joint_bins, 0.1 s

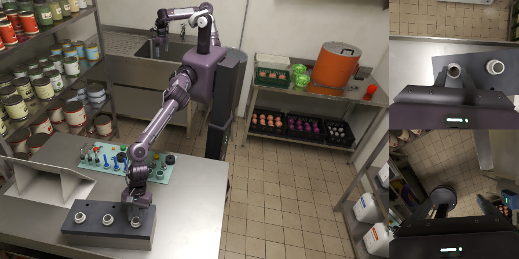R joints -35 144 46 99 -79 40 139, 484 -241 354, 0 0 -100, 0 -100 0, 110. L joints 55 123 -110 55 -40 27 144, -87 865 176, -8 33 -94, 97 24 0, 33. Torso joints 751. Base. Camera -505 1290 1109, 32 -71 -63, -89 -45 6

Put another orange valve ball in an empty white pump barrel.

128 128 128 128 128 128 128 255 128 128 128 128 128 128 128 77 128 128 128 128
